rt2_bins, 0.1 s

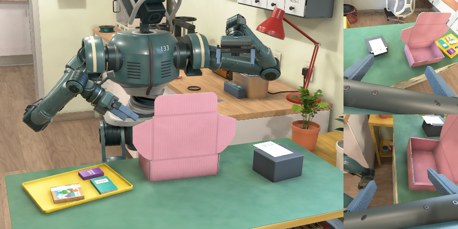R 406 -138 152, 7 79 -61, 94 15 30, 110. L 353 264 308, 77 -30 -56, -38 -92 -4, 110. Base. Camera 1961 -425 697, -91 26 -32, 27 96 2

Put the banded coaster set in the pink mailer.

0 134 122 127 127 131 117 26 128 128 128 128 128 128 0 128 128 128
